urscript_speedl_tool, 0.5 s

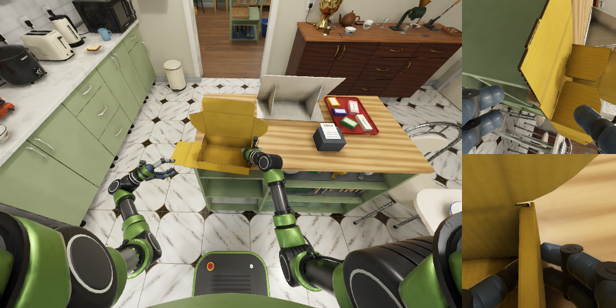R 109 711 539, 11 65 75, 99 0 -15, 3, tips 0 -12 144, 12 8 146, -12 8 146. L -298 727 443, 78 36 51, 30 -93 19, 58, tips 0 38 145, 12 -37 146, -12 -37 147. Base. Head 0 54. Camera 746, 0 81 58, 100 0 0

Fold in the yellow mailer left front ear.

speedl(in_tool([0.000, 0.000, 0.000, 0.00, 0.00, 0.00]), a=5) # right
rq_move(255) # right
set_thumb([0.000, 0.000, 0.000]) # right
set_index([0.000, 0.000, 0.000]) # right
set_middle([0.000, 0.000, 0.000]) # right
speedl(in_tool([0.032, 0.042, 0.054, -0.03, 0.06, -0.04]), a=5) # left
rq_move(137) # left
set_thumb([0.000, 0.000, 0.000]) # left
set_index([0.000, 0.000, 0.000]) # left
set_middle([0.000, 0.000, 0.000]) # left
set_base([0.000, 0.000, 0.000])
set_head([0.00, 0.00])
